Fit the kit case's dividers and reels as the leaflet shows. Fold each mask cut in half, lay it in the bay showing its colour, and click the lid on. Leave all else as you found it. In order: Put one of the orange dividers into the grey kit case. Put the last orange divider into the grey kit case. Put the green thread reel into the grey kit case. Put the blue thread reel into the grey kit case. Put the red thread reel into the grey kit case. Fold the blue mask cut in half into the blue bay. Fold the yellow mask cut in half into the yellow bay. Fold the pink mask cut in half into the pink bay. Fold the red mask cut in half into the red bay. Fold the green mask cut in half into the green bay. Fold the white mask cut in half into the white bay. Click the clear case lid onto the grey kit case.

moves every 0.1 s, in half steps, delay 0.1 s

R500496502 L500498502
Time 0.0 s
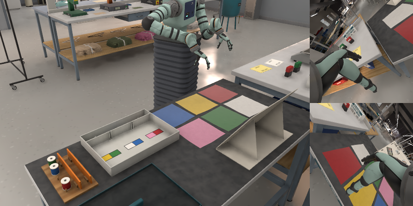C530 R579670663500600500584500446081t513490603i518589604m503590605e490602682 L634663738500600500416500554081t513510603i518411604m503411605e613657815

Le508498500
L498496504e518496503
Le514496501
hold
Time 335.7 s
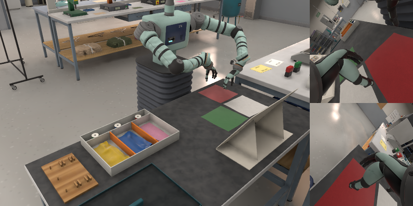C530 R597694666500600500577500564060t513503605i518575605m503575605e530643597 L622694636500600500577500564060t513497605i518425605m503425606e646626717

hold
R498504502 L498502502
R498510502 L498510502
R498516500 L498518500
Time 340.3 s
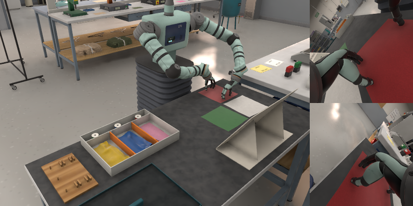C530 R597713667501600500577500564042t514514605i518564605m503573606e526653603 L622713636500600499577500564060t513496605i518424605m504425606e641638714

Lt502489500i500512500m500511500
hold
L498504502504500498500
hold
hold
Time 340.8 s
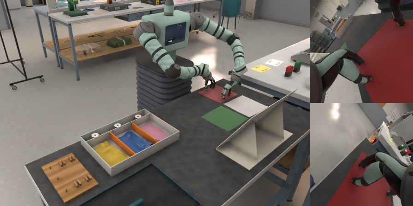C530 R597713666501600500577499564042t514514605i518564605m503573606e526653603 L621713636500600500577500564043t514487605i518435605m504428606e641638714

hold
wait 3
Rt498488500i500510500m501502499
hold
hold
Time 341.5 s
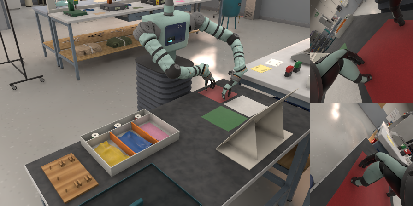C530 R597713666501600500577500564044t514512605i518566605m503572606e527653603 L621713636500600500577500564041t514486605i518436605m504428606e641638714

hold
hold
hold
hold
hold
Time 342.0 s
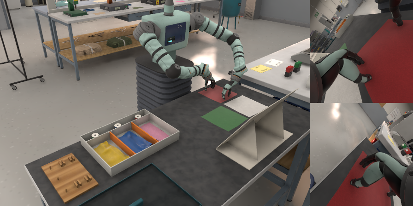C530 R597713666500600500577500564051t513510605i518573605m503574605e527653603 L621713636500600500577500564041t514486605i518436605m504428606e641638714

hold
hold
hold
R498502500498500502500 Lt498512500i500490500m500497499
hold
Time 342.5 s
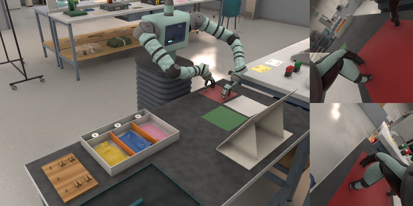C530 R597713666500600500577500564059t513503605i518574605m503575605e527653603 L621713636500600500577500564041t514486605i518436605m504429606e641638714

hold
hold
hold
hold
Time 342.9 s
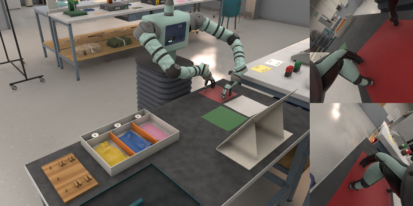C530 R597713666500600499577501564059t512502605i518573605m503574605e527653603 L622713636500600500577500564058t513497605i518430605m503425605e641638714

hold
hold
hold
R498504498500500500500 L498504500500500500500
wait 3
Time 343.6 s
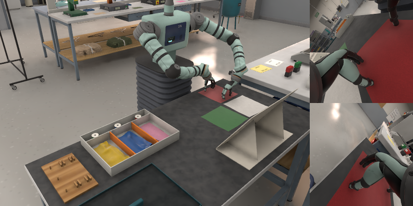C530 R597713666500600500577500564059t512502605i518573605m503574605e526653603 L622713636500600500577500564058t513498605i518430605m503425605e641639714

hold
Rt502511500i500492500m500491501
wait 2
R496504498
hold
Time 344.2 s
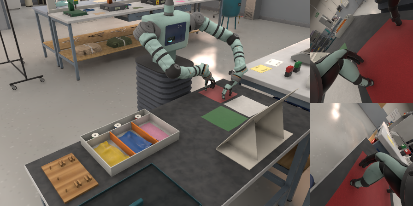C530 R597713667501600500577500564047t514510605i518567605m503572605e526653603 L622713636500600500577500564058t513498605i518429605m503425605e641639714

hold
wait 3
R496504496500500500500
L498504502500500500500
R496504496500500500500
